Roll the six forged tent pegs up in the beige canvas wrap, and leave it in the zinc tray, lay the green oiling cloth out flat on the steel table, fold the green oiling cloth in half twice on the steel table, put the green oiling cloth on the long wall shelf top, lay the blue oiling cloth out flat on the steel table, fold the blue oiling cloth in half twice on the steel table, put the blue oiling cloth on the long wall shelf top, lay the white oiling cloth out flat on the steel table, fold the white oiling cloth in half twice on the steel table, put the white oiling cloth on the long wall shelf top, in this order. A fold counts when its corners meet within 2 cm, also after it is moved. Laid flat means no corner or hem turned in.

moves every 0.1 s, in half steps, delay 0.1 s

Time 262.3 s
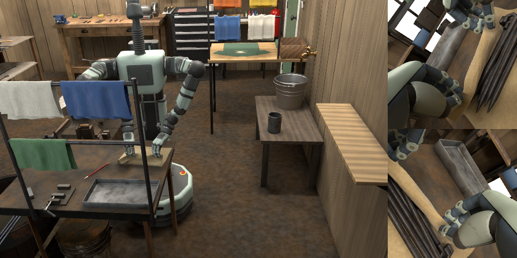C528 R410734620501600495510495401000t514535603i520546605m503546605r489541602e353647651 L441735620488598482552521583000t513460601i519452605m504452604r489455602e497634656

Re459576509
R501498502e468574513
Re475572517
Re477574520
Re482576524
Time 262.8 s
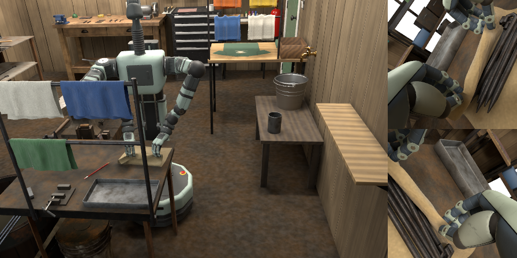C528 R410734620501600495510495401000t514535603i520546605m503546605r489541602e346663653 L441735620488598482552521583000t513460601i519452605m504452604r489455602e497634656

Re490572527
Re495568528
R501496502e499568531
Re504566532
R501498502497500499500e509564536
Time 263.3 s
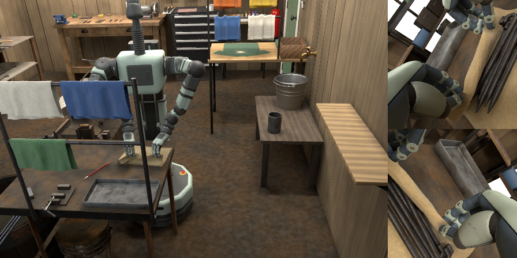C528 R410734620501600495510495401000t514535603i520546605m503546605r489541602e344686662 L441735620488598482552521583000t513460601i519452605m504452604r489455602e497634656

Re511562540
Re516558541
Re518554540
Re518548540
R502496503e516542541
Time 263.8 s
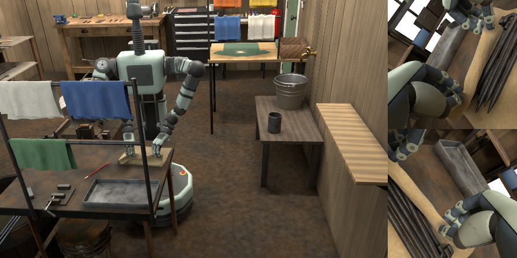C528 R410734620501600495510495401000t514535603i520546605m503546605r489541602e347699671 L441735620488598482552521583000t513460601i519452605m504452604r489455602e497634656

Re510536538
Re505530534
Re501524530
Re497518527
Re494514522
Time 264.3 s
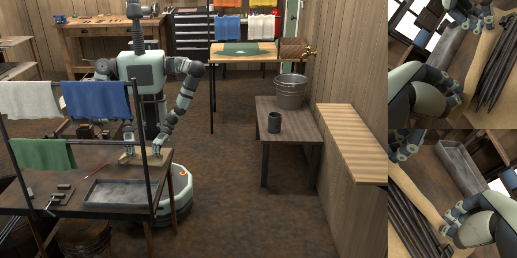C528 R410734620501600495510495401000t514535603i520546605m503546605r489541602e351709682 L441735620488598482552521583000t513460601i519452605m504452604r489455602e497634656

R498496504 L500498504
R497496506497500499500 L499500507
R497496511496500500500 L500500512
R495496516496500500500 L498500517498498501500
R496496521495502498500 L497498520
